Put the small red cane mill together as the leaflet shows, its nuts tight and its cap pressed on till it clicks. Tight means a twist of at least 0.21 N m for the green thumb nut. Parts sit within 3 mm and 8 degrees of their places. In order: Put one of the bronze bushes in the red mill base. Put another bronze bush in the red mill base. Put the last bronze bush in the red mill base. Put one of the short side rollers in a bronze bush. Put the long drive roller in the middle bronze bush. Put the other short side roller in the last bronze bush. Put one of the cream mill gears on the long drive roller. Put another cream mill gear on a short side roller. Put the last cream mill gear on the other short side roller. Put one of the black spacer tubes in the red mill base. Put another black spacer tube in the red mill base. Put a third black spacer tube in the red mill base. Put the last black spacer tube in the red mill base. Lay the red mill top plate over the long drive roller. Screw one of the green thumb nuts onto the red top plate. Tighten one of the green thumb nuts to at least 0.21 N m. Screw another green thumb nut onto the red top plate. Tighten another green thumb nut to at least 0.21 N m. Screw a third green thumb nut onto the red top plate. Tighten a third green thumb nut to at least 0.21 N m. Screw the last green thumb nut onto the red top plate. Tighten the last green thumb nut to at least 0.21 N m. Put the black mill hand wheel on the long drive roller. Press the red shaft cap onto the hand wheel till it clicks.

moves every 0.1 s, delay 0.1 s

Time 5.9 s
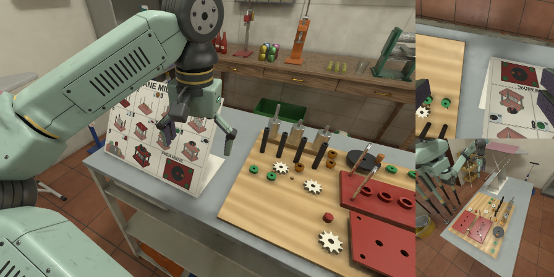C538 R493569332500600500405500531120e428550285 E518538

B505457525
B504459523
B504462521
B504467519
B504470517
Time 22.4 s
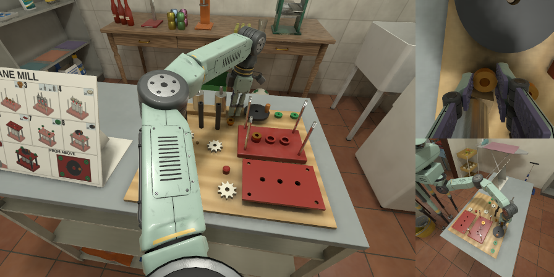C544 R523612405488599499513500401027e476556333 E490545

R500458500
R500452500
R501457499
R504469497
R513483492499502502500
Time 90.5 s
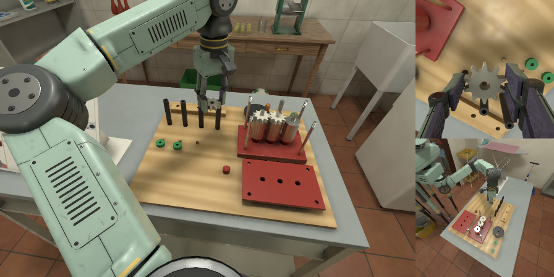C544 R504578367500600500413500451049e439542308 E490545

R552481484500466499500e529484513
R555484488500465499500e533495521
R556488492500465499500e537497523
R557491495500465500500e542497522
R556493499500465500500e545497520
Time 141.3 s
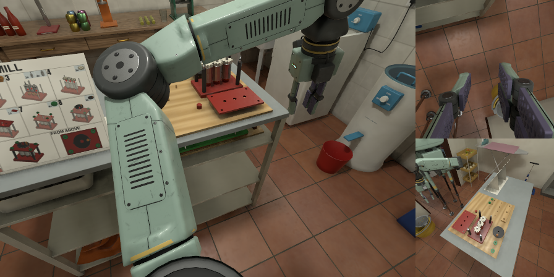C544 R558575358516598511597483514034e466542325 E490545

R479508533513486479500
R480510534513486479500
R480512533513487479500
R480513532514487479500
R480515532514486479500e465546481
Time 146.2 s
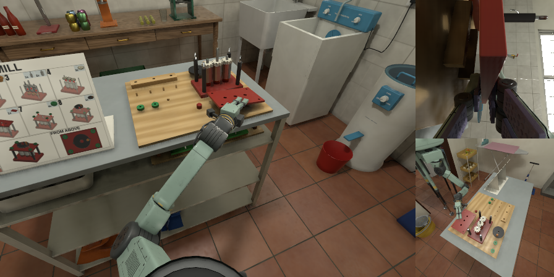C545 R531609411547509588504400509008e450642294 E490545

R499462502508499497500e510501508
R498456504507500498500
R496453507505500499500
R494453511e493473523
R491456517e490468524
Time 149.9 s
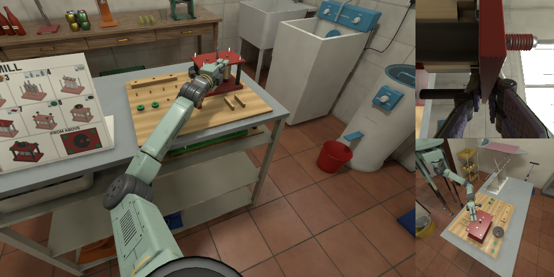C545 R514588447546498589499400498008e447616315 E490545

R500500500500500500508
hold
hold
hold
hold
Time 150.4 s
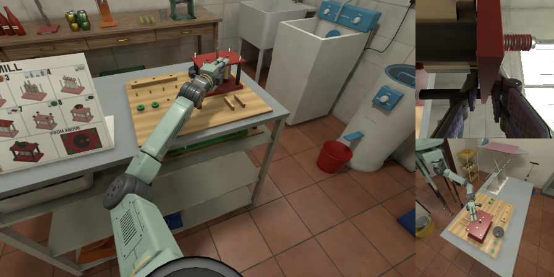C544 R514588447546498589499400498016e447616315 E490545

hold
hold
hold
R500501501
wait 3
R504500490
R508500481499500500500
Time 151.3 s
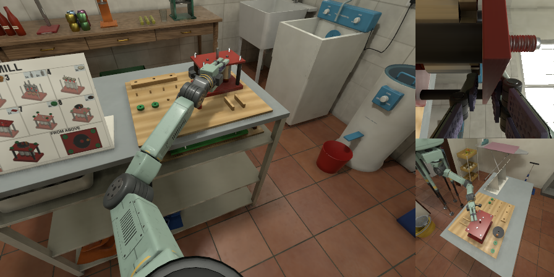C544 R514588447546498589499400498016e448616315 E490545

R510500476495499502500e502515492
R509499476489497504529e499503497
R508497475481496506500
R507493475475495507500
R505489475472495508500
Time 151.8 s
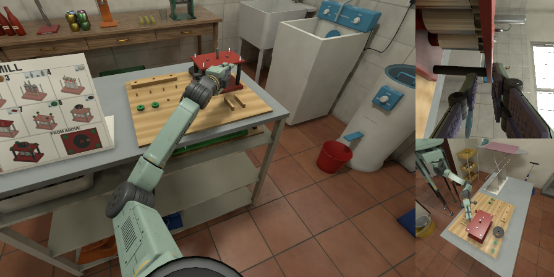C544 R518588436542513590504401513021e448620313 E490545

R503487475472495508500
R499486475471495508500
R496487474471495508500
R493486473470494509500
R490487474471494509500
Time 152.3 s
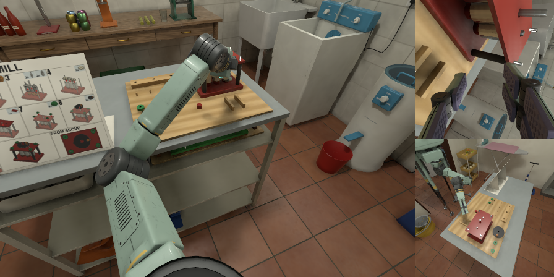C544 R518582423529560575513420559045e447595323 E490545

R486487476471495509500
R483488478470495508500e518444509
R480488481470495508500e518437504
R477487484471494508500e522435501
R476487487473495508500e530443501
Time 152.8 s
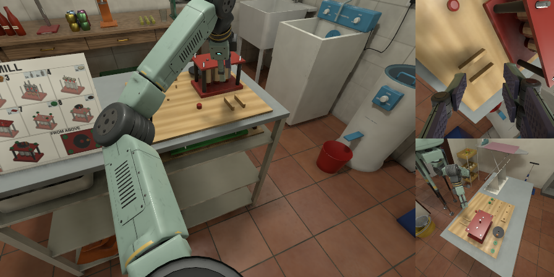C544 R511577411512592536514462591045e455567328 E490545

R476487490475495508500e539454502
R479488493483496505500e531470502
R484490496491498503500e519486501
R490495498
R497499500499500501500
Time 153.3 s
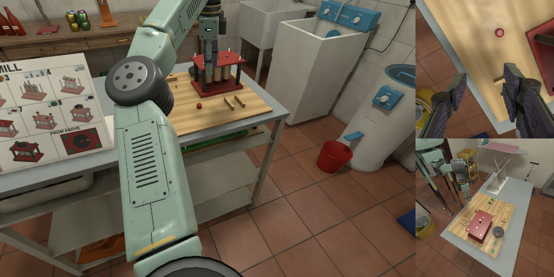C544 R499570406501600501509499600045e470547329 E490545

hold
hold
hold
B505497500
B513493500
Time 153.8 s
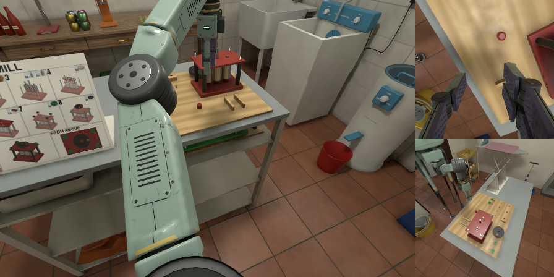C544 R499570406500600500509500600045e470547329 E490545

B523489500
B531484500
B540480501
B547476501
B553474500
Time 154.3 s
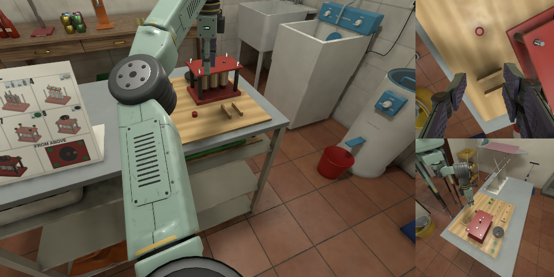C544 R499570406500600501509499600045e470547327 E490545

B558470500
B562469500
B562468500
B564468500
B562468501
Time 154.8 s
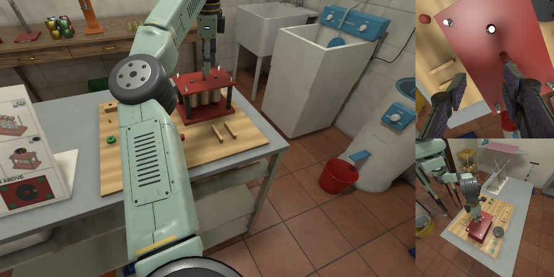C544 R499570406500600500509500600045e469547325 E490545

B560470501
B557471500
B551474500
B546477500
B539481500
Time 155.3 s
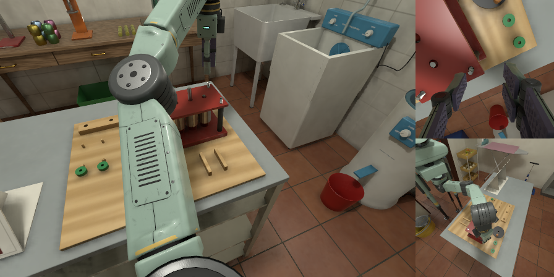C545 R499570406500600500509500600045e470547326 E490545

B531484500
B521489500
B511494500
hold
hold
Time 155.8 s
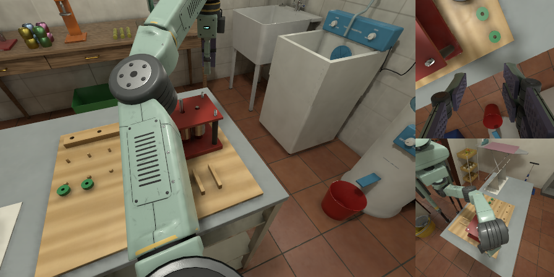C545 R499570406500600500509500600045e471547329 E490545

hold
hold
hold
R498509502
R496520504500501500500e491507500
R492533507499502500500e488512500
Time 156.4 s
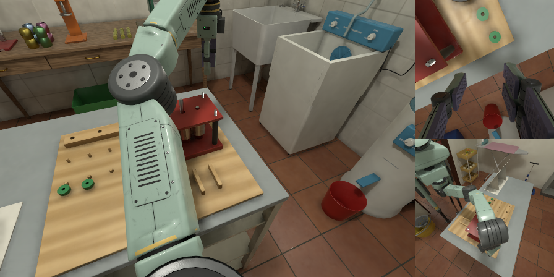C544 R498571406500600500509500600045e470548329 E490545

R490541509e486517500
R489547510500502499500
R489549510500503500500
R489546510
R491541509501502500500
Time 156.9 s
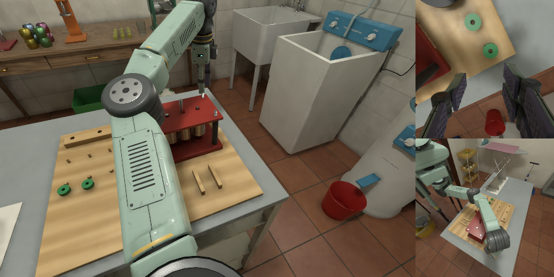C544 R493593410500600499513501599045e463557330 E490545

R492533506
R494523504
R498510503500501500500
hold
R500500500
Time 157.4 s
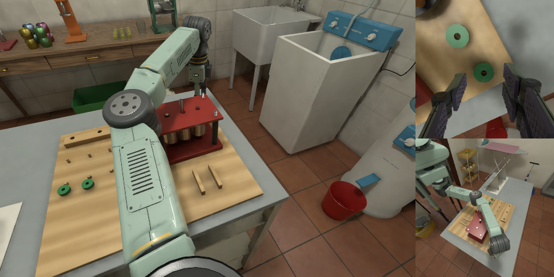C544 R490607414500600500515500599045e461565330 E490545

hold
R500501500
R500508499
R500516498
R500519498
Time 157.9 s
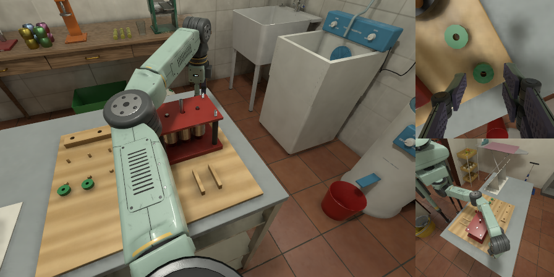C544 R490609413500600500516500599045e460565330 E490545

R500517499
R500509500
R500503500
hold
R500500500500500500473
hold
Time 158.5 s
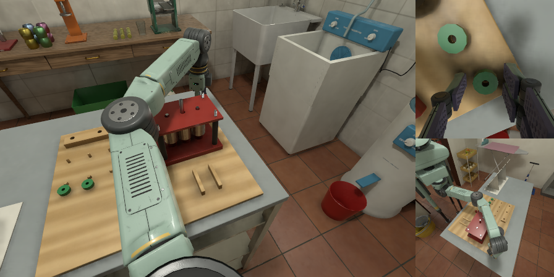C544 R490615413500600500516500599045e458569330 E490545

hold
hold
hold
hold
hold
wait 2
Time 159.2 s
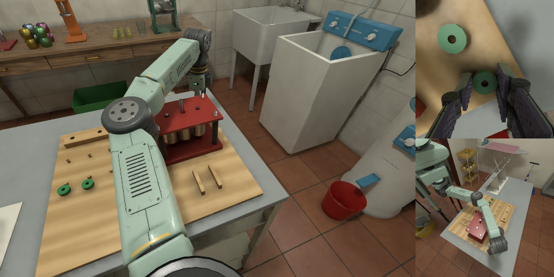C544 R490615413500600500516500599028e458569330 E490545

hold
hold
hold
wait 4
R500500499
hold
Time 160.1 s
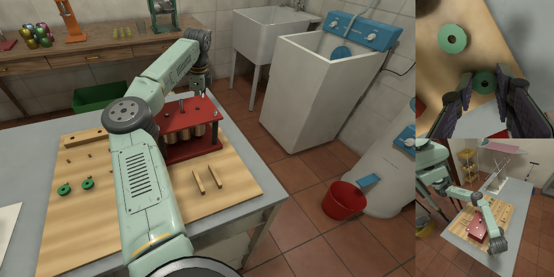C544 R490615413500600500516500599027e458569330 E490545

hold
hold
R500490500
R500478500
R501463498500499499500
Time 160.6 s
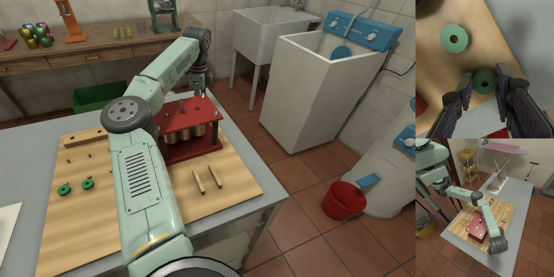C545 R490613413500600500516500599027e458568330 E490545

R501456495500498500500
R501451490500496500500
R502450485500493500500
R503453479500490500500e494468488
R504456473500488500500e489470485
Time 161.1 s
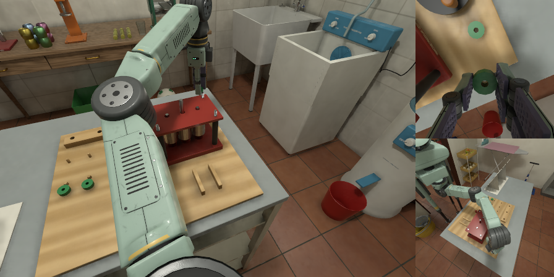C544 R491589408500600500508500600027e460557328 E490545

R505461466499485500500
R506468462499483499500
R506475462499483500500
R505483467499485500500
R504494477499489499500
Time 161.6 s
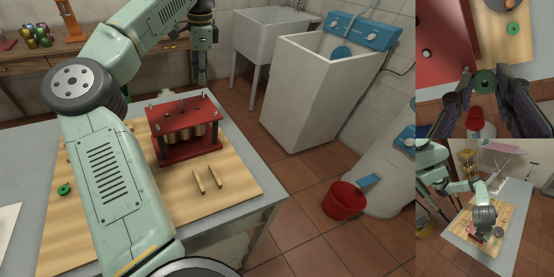C544 R494572390499600501481499598027e451544319 E490545

R502504486499494499500
R501512493499497500500
R501515498499499500500
R500512500
hold
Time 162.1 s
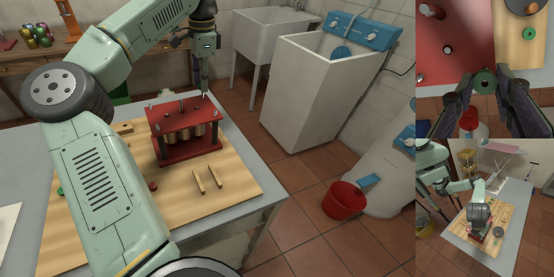C544 R495575385500600500473500596027e446544315 E490545

hold
hold
R500503500
R500507500
R500509500
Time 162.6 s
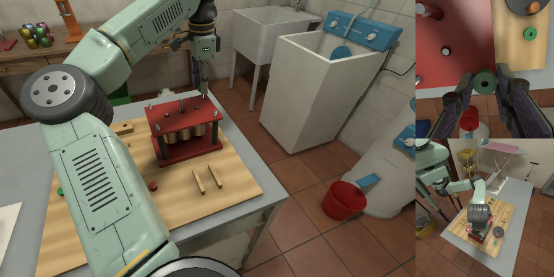C544 R494576385500600500473500596027e445545315 E490545

R500508500
R500509500
R500508500500503500500
R500505500500523500500
R500501499500544500500e499503501
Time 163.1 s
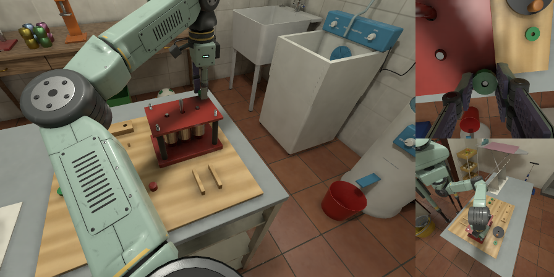C544 R494581385500600500477500597027e444547315 E490545

R500501499500555500500e500499500
R500501499500558500500
R500501499500558500500
R500501499499558500500e500498499
R500501499500557500500
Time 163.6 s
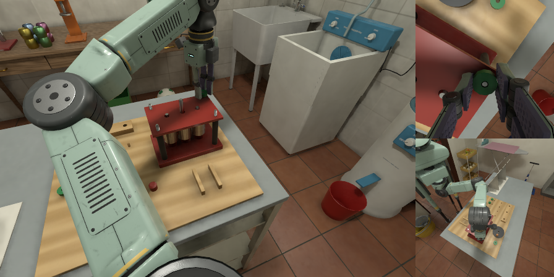C545 R494581385500600500568500573027e444549316 E490545

R500501499500558500500
R500501499499558500500e501501501
R500501499500559500500e501496500
R500501499500559500500
R500501500500558501500
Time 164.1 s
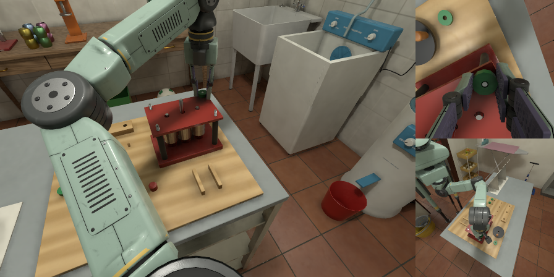C544 R494581385500600500598500480027e444548316 E490545

R500501500500558501500e501497499
R500501500500557500500
R500501500500557500500
R500501500500558500500e500500500
R500501500500558500500e500496498
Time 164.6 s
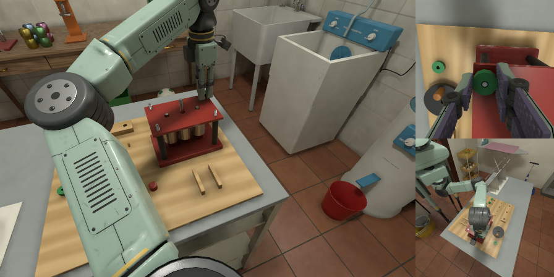C544 R495581385500600500533500406027e444549316 E490545

R500501500500558500500
R500501500500558500500e500502501
R500501500500557500500e500497499
R500501500501558500500
R500501500501558500500
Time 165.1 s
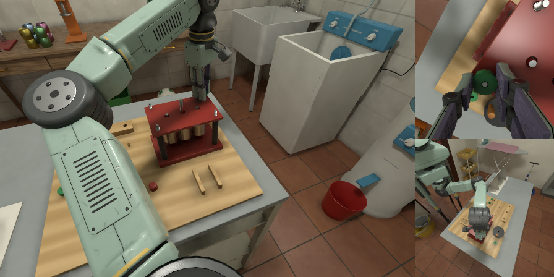C544 R494581385500600500435500424027e444548316 E490545

R501501500500557500500e500500500
R501501500500558500500e500496498
R501501500500558500500
R501501500500554500500
R501501500500534500500
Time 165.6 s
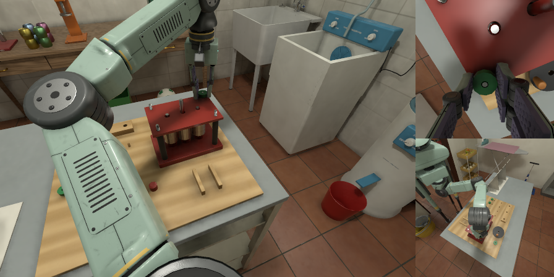C544 R494581385500600500401500516027e444549316 E490545

R501501500500514500500
hold
hold
R500500500500500500500
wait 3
R501500500500501500515
R501501500500498500509
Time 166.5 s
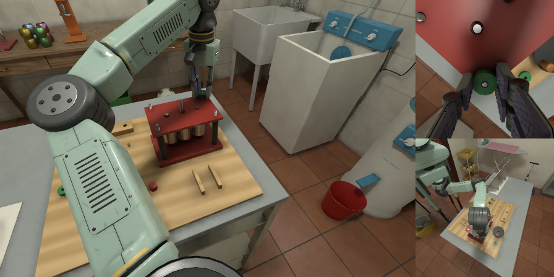C544 R494581385500600500407500537027e444550316 E490545

R501501500500479500500
R500501500500459500500
R500500500500448500500
R500500500500446500500
R500499501500446500500
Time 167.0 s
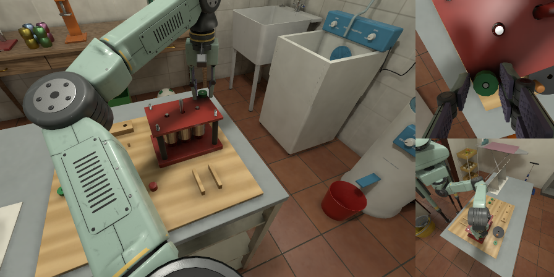C544 R495581385500600500400500491036e444548316 E490545

R499500500500446500500
R499500500501446500500
R499500500501445500500
R500499500500445499500
R500500500500446499500
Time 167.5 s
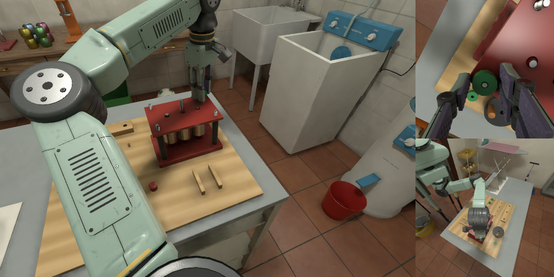C544 R494581385499600500452500412036e444543313 E490545

R499500500500447500500
R500500500500447500500e502493497
R500500500500446500500e501497499
R500500500500446500500
R500500500500445500500e499501500
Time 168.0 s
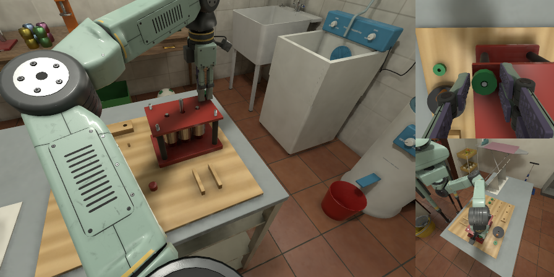C544 R494581385500600500545500411036e445539312 E490545

R500499500500445500500
R500501500500446500500e499499498
R499500499500446500500e499502501
R500500499500445500500
R500500500500446500500e500501500
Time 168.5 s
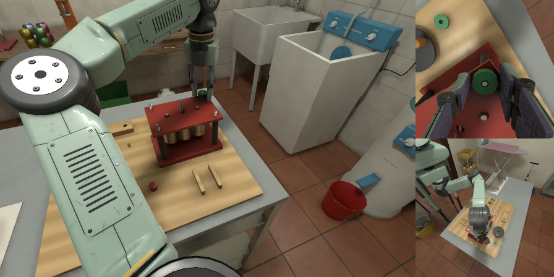C544 R494581385500600500599500488036e445539311 E490545

R500500500500447500500e499502501
R500500500500447500500e499501500
R500500500500445500500e499502501
R501500499500446500500
R501499500500446500500e500500499
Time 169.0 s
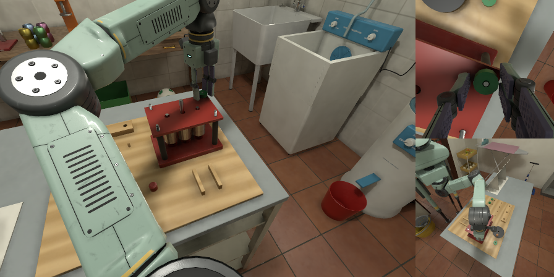C544 R494581385500600500566500575036e445539312 E490545

R500498500500449500482e500502501
R500499500500467500500
R500500500500489500500
R500500500500518500500
R500500499499541500500
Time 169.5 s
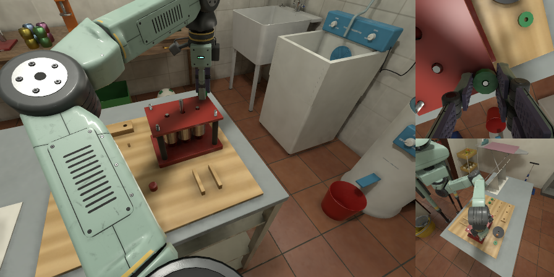C545 R494581385500600501504499600028e445539311 E490545

R500500499499553500500
R500500499500555500500
R500500500500556500500
R500500500500554500500
R500500500500555500500
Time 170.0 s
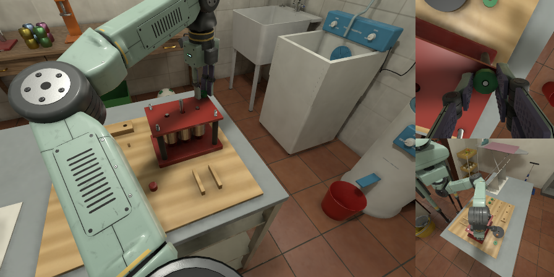C545 R494581385500600500578500563027e444544314 E490545

R500500500500554500500
R500500500500554500500
R500500500500555500500e500505502
R501500500500554500500e501500501
R501500500500556500500
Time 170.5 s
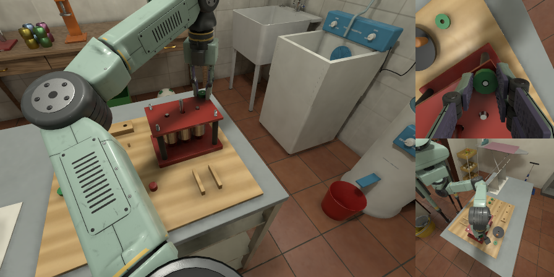C545 R494581385500600500596500471027e444548315 E490545

R501500500500555500500
R501500499500554500500e500497499
R501500499500554500500
R501500499500554500500
R501500499500554500500e500503501
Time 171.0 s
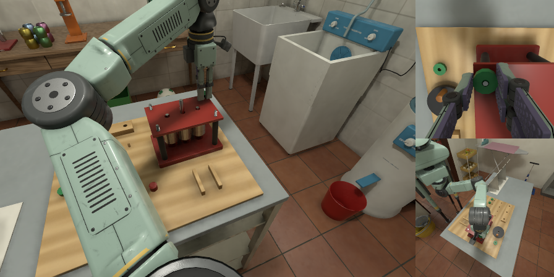C544 R494581385500600500528500404027e444549316 E490545

R501500499500555500500e500494497
R501500499500556500500
R501500499500555500500
R501500498500554500500e499500499
R501500498500554500500e499496497
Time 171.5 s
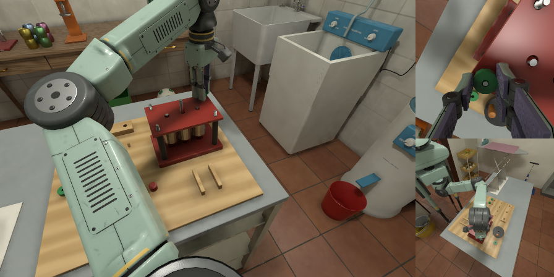C545 R494581385500600500436500423027e444549316 E490545

R501500498500554500500
R501500498500554500500
R500500498500555500500
R500500498500551500500
R500500498499533500500
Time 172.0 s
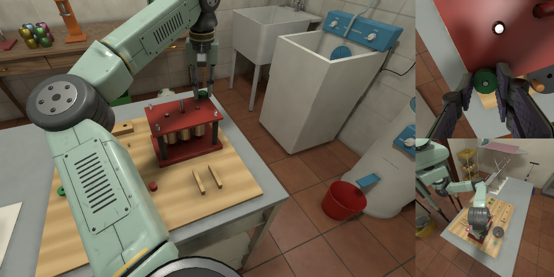C545 R495581385500600501400500510027e444550316 E490545

R500500499499512500500
hold
hold
R500500499500501500515
R500500499500498500509
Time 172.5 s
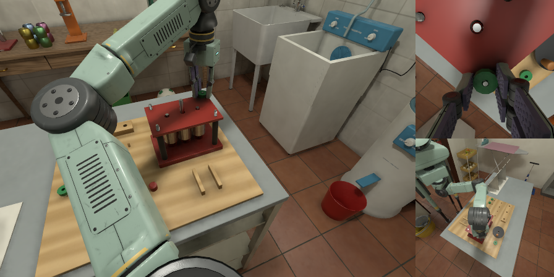C544 R495581385500600500408500538027e444552317 E490545

R500500499499479500500
R500500500499458500500
R500501500500446500500
R500500500500443500500
R500500500500444500500
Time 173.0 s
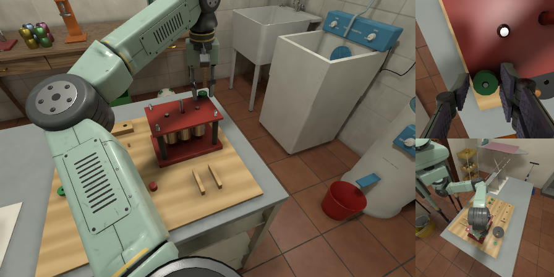C544 R495581385500600500402500481036e444550316 E490545

R500500501500443500500
R499500501500444500500
R499499500500445500500
R499500500501443500500
R500500500501443500500e501485493
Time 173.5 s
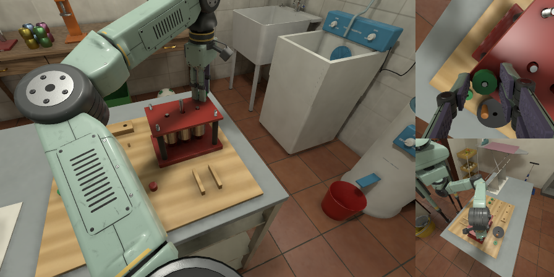C544 R495581385500600500464500407036e444545314 E490545

R500500500500444500500
R500499500500445499500
R500500500500444499500e501495497
R499500499500445500500e500500500
R500500500500444500500
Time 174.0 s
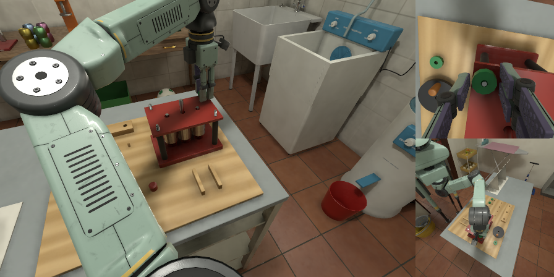C544 R494581385500600500560500420036e445539312 E490545

R500500500500445500500e499502501
R500500499500444500500
R500500500500444500500e499502500
R500500500500444500500e500501500
R500500500500444500500
